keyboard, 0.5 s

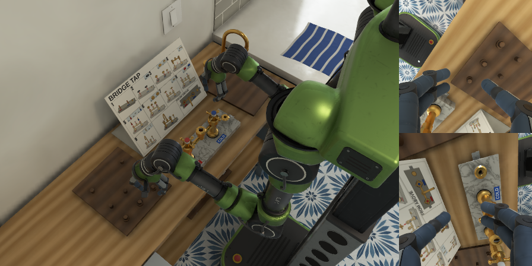R 46 1058 910, -8 100 -4, 67 3 -74, 44, tips 0 -31 145, 12 30 146, -12 30 147. L -164 1089 517, 0 100 0, -100 0 9, 46, tips 0 32 145, 12 -31 147, -12 -30 146. Base. Camera 1262, 0 83 56, 100 0 0

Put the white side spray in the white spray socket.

R> a8 f11 w112 i1 e6 l2
